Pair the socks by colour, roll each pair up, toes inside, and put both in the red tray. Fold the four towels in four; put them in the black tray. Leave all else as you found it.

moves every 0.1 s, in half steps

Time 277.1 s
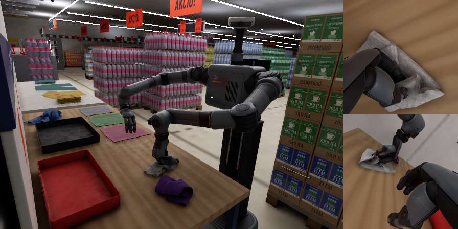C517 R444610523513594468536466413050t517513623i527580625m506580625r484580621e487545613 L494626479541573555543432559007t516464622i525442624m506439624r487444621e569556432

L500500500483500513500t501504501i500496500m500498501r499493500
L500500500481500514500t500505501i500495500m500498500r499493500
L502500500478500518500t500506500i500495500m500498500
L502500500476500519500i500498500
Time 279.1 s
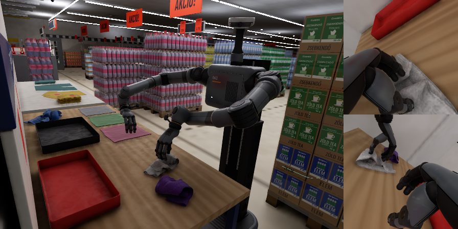C517 R444610523513594468536466413050t517513623i527580625m506580625r484580621e487545613 L494621479500600501559499581049t517488623i526422625m506422625r485422621e567553432

L505476507t500499500r500498500
hold
hold
hold
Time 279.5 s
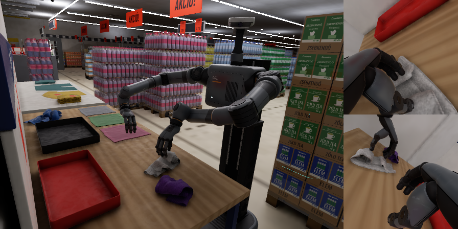C517 R444610523513594468536466413050t517513623i527580625m506580625r484580621e487545613 L494618480500600500559500581051t517487623i527420625m506420625r484420621e567552431

hold
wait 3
L515500515491506506500e493494505
L530500533481512514500e488496510
L535500538480514518500e487504514
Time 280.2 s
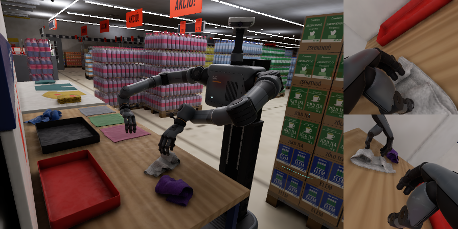C517 R444610523513594468536466413050t517513623i527580625m506580625r484580621e487544613 L498618484492599491563512577051t517487623i527420625m506420625r484420621e566551432

L532502533482512517500e487508516
L527504528483510513500e486508518
L522506523485508511500e489508516
L517508518492506509500e491508514
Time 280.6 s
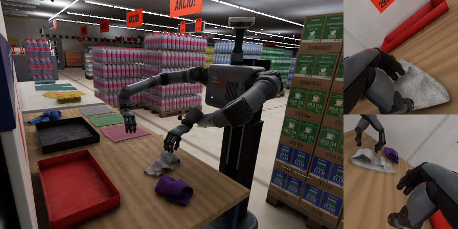C517 R444610523513594468536466413050t517513623i527580625m506580625r484580621e487544613 L503619489481596481566527570051t517487623i527420625m506420625r484420621e563553436

L512508511495504505500
L505508505
L502510500
L500516500
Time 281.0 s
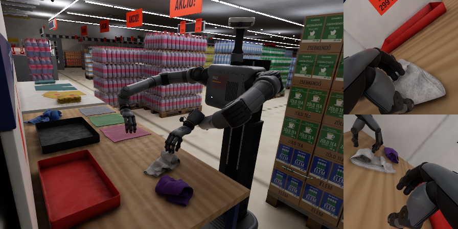C517 R444610523513594468536466413050t517513623i527580625m506580625r484580621e487545613 L504621490480596479567529569051t517487623i527420625m506420625r484420621e562554437

L500518500
L500522500
L502524500
L502528500
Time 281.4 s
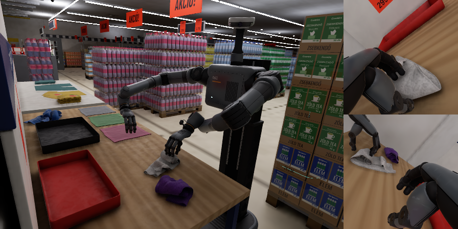C517 R444610523513594468536466413050t517513623i527580625m506580625r484580621e487545613 L504626490480596479567529569051t517487623i527420625m506420625r484420621e563557438

L500526500
L500516500
hold
hold
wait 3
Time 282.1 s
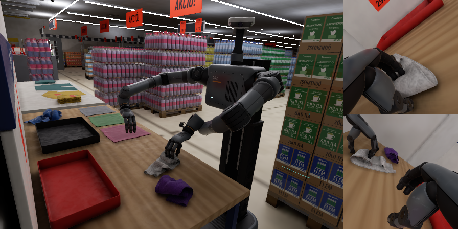C517 R444610523513594468536466413050t517513623i527580625m506580625r484580621e487545613 L504628490480596479567529569050t517487623i527420625m506420625r484420621e563558439

L500502498t500498500i500502500m500503500r500502500e496494501
L498502498498500502500t500496500m500501500r501506500
Lt500492500i500504500m500502500
L498502498498500502500t500492500i500504500m500502500
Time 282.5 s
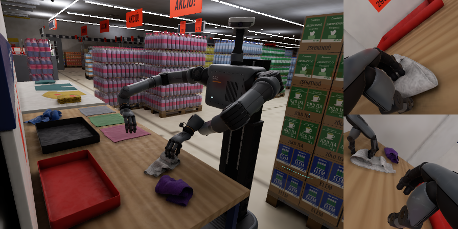C517 R444610523513594468536466413050t517513623i527580625m506580625r484580621e487545613 L504629490479595479567530568045t517483623i526422625m506421625r485424621e562558439

L498502498t500490499i500506499m500503499r500503500
L498502498500500502500t500491499i500506499m500504499r500504500
L498500500497500504500t500492498i500506499m500505499r500504500
L498500500i500505500r500504500
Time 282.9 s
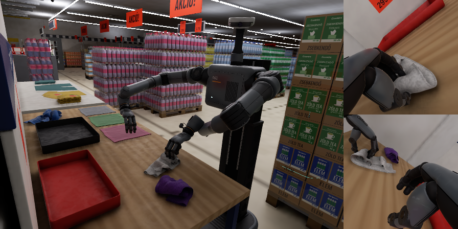C517 R444610523513594468536466413050t517513623i527580625m506580625r484580621e487545613 L504629489478595477566532568030t517473622i526428624m506425624r485428621e562558440

Lt500496499i500505500m500504500r500504500
L498502498500500502500t500497500m500503500
Lt500497500i500504499m500503500r500503500
L498500498t500497500m500503500r500503500
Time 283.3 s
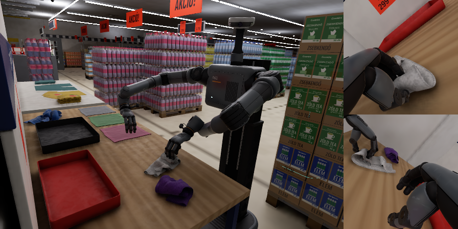C517 R444610523513594468536466413050t517513623i527580625m506580625r484580621e487545613 L503629489477594477566533568022t517469622i525431624m506429624r486432621e562558440

L498500498498500500500t500497500i500504500m500503500r500503500
L498502498498500502500t500497500m500503500r500503500
L498502498t500497500i500503500m500503500
Lt500496499i500504499m500503499r500503500
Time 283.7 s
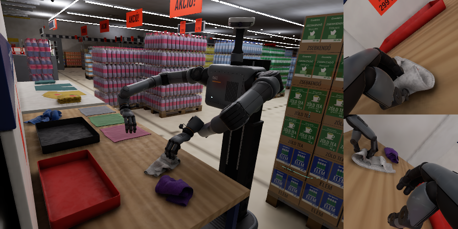C517 R444610523513594468536466413050t517513623i527580625m506580625r484580621e487545613 L503629489476594476565534567018t517467622i525434624m506432624r486434621e562558440

Li500504499m500503500r500503499
Lt500496499r500503499
Lm500503500
Li500504499r500502500
Lt500496499r500502500
Lr500502500
L500500498500500498500m500502499
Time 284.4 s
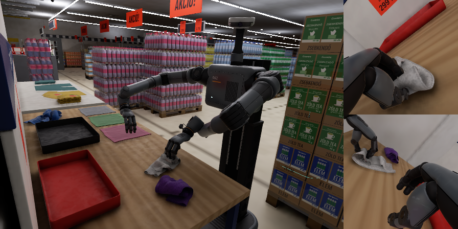C517 R444610523513594468536466413050t517513623i527580625m506580625r484580621e487545613 L503629489476594476566534567014t517466622i525436624m506434624r486437621e562558440

L498494498510500490500
L496488497520498482500
L496484497523498478500m500502500e513480474
L497484495523498478500e513478474
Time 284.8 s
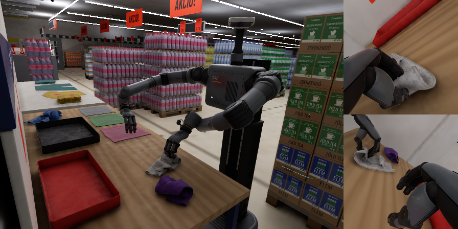C517 R444610523513594468536466413050t517513623i527580625m506580625r484580621e487545613 L502627488489599489568516571014t517466622i525436623m506435624r486438621e564555436

L496484497523498478500r500501500
L496486497523498478500i500503500
L496488497523498478500r500501500
L497488495523498478500t501495499r500501500
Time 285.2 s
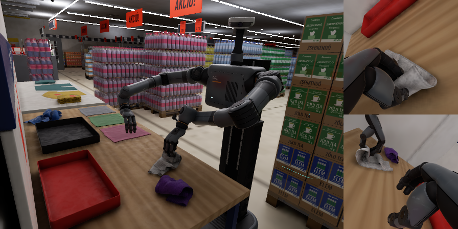C517 R444610523513594468536466413050t517513623i527580625m506580625r484580621e487545613 L502624488506600506568491573013t517466622i525437624m506435624r486439621e567553432

L497488493522498480500i500504499m500502499
L495490495522496480500r500502500e509488488
L495490493522496480500
L493488493522496480500m500502500
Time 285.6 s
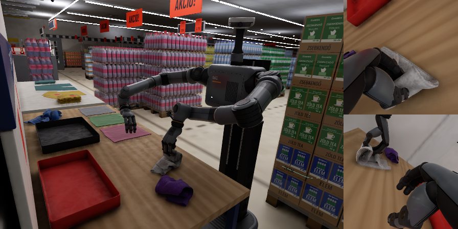C517 R444610523513594468536466413050t517513623i527580625m506580625r484580621e487545613 L502621488521595523563469571012t517465622i525437624m506436624r486440621e570551429

L494492491522494480500
L494494491522494480500t500495499
L494494491522494482500t500494499
L494496491522494482500i500504499m500502499
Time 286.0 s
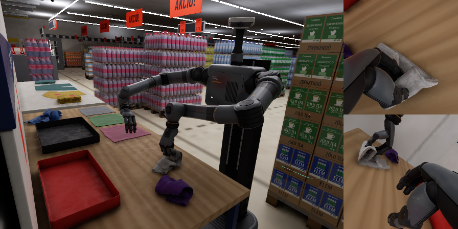C517 R444610523513594468536466413050t517513623i527580625m506580625r484580621e487545613 L501620486532586540554448567012t517465622i525438624m506437624r486440621e571551428

L494500491522494482500r500501500
L494504491524494483500t501494498m500503499r500502500
L494504489524494483500i500504499
L493504486522494482500
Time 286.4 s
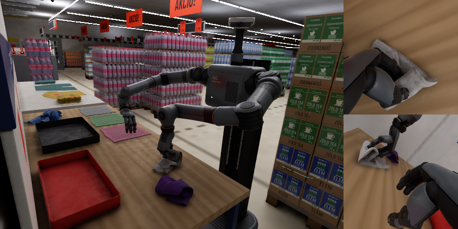C517 R444610523513594468536466413050t517513623i527580625m506580625r484580621e487545613 L500620485541572556543430558011t517465623i525438624m506438624r486441621e571553428

L493504486517494487500m500502500
L493506486512494492500
L493506486507494495500
L491506486502494498500t501493498
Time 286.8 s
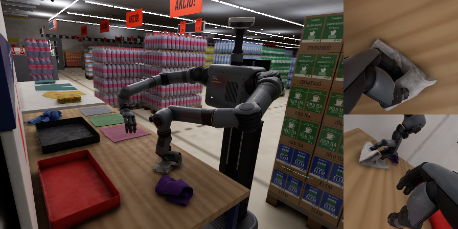C517 R444610523513594468536466413050t517513623i527580625m506580625r484580621e487545613 L498621482543564564536423553011t517465622i525438624m506438624r486442621e571555430

L491506486500494500500i500504499
L489508483500494500500
L490510481500494500500
L490512481e496496501
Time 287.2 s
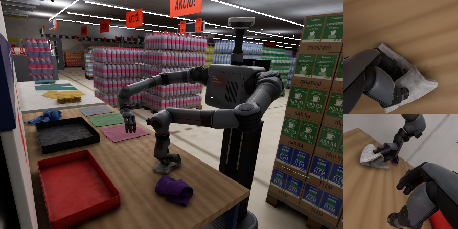C517 R444610523513594468536466413050t517513623i527580625m506580625r484580621e487545613 L496623478540564566533423555011t517465622i525438624m506438624r486442621e571556430

L488514479498496502500
L486512479498496502500
L493508486
hold
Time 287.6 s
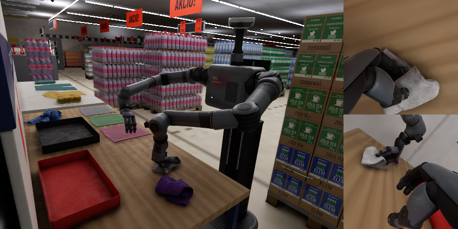C517 R444610523513594468536466413050t517513623i527580625m506580625r484580621e487545613 L493625475538565566533424556010t517465622i525438624m506438624r486442621e570555431

hold
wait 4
L500502500498500502500
L500502500493500505500
L500502500489500506500
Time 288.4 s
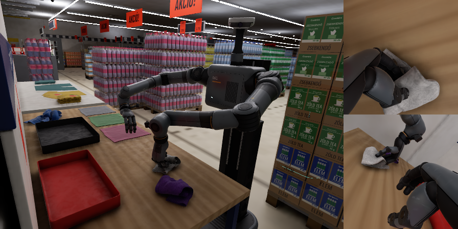C517 R444610523513594468536466413050t517513623i527580625m506580625r484580621e487545613 L493625475537567564534426558010t517465622i525438624m506438624r486442621e570555430

L498500498488500508500
L498500498486500507500
L500502500484500507500t501494498
L500502500484500509500t500495499i500503500
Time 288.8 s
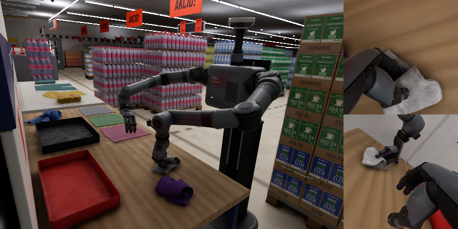C517 R444610523513594468536466413050t517513623i527580625m506580625r484580621e487545613 L493626474533576556538435565010t517465622i525438624m506438624r486442621e570554429

L500500500483500513500t500496499
L500498500479500512500t500498500i500502500m500501500r500499500
L500498500477500512500t500503500i500499500m500498500r500495500
L500500500479500514500t500506501i500497500m500497500r499493500
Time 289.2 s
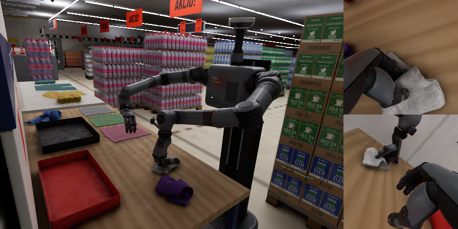C517 R444610523513594468536466413050t517513623i527580625m506580625r484580621e487545613 L493626474526586544543449574012t517466623i525437625m506438624r486440621e571553429

L500500498479500514500i500498500
L498500498479500512500t500507501i500495500m500496500r499494500
L498500500479500512500i500498500m500498500r500497500e491492504
L498500498479500512500t500508500i500495500m500495500r500495500
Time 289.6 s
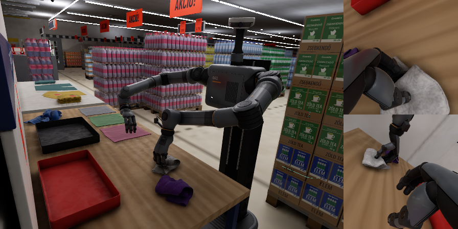C517 R444610523513594468536466413050t517513623i527580625m506580625r484580621e487545613 L492626473517594530547466581024t517474624i525433625m506434624r486433621e570552429

L498502498481500510500t500505500i500499500m500498500r500498500
L498502498481500510500t500508499i500495500m500495500r500495500
L500502498481500510500t500505499i500498500m500497500r500498500
L500502498484500509500t500508499i501495500m500494500r499495500
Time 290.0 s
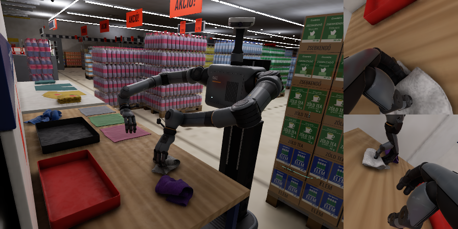C517 R444610523513594468536466413050t517513623i527580625m506580625r484580621e487545613 L491627472509598516549482585035t517481623i526429625m506430624r485429621e569552430

L500500500486500507500t500505500m500496500
L500494502488500508500t500507500i501494500m500494500r499494500
L504488503488500508500
L505476507491500506500t501506500i500495500m500495500r500495500
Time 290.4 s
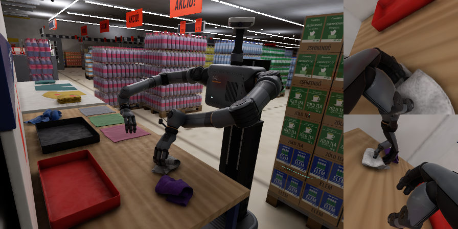C517 R444610523513594468536466413050t517513623i527580625m506580625r484580621e487545613 L491625472503600506550493586047t517487623i526424625m506423624r485423621e568552431

L506466509491500504500e492482500
L506460511493500503500t500502500i500496500m500496500r500495500e492478498
L506458511493500503500t500499500i500497500
L505474507t499498501
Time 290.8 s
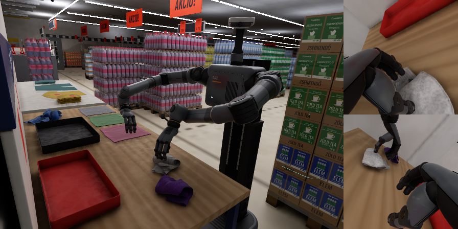C517 R444610523513594468536466413050t517513623i527580625m506580625r484580621e487545613 L493617474500600500550500587055t517491623i527419625m506419624r484419621e566548431

hold
hold
L500500500t500499500
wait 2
L510500512493504507500t500501500i500498500m500498500r500499500
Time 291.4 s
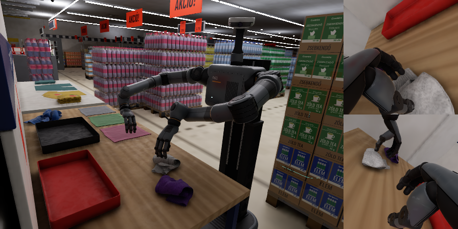C517 R444610523513594468536466413050t517513623i527580625m506580625r484580621e487545613 L493616474500600500550500587053t517489624i527419625m506419624r484418621e566548431

L520500522483506511500t500503500i500497500m500497500r500497500
L523502525481506512500
L519504524481506510500i500498500m500498500
L516508520484506509500t500502500i500498500m500497500r500498500
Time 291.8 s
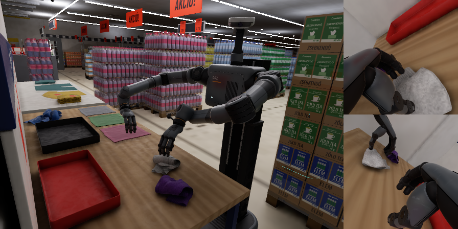C517 R444610523513594468536466413050t517513623i527580625m506580625r484580621e487545613 L497617479491599487553516583059t517491624i527416625m506416624r484415621e564549433

L515508517486504507500t500503500i500497500r500498500e487502514
L512508513491502506500i500497500m500497500r500497500
L506508509495502505500
L503512505
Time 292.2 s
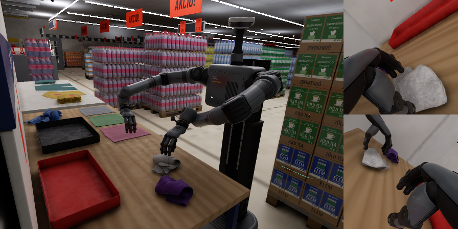C517 R444610523513594468536466413050t517513623i527580625m506580625r484580621e487545613 L499618481486597480554525580064t516493624i527413625m506413624r484412621e561550436

L502514500
L500516498
L500520500
L500524500
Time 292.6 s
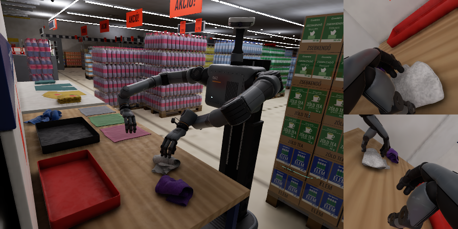C517 R444610523513594468536466413050t517513623i527580625m506580625r484580621e487545613 L499622481486597480554525580065t516494624i527413625m506412624r484412621e562552437

L502526500
L502528500
L500526500e496506507
L500516500
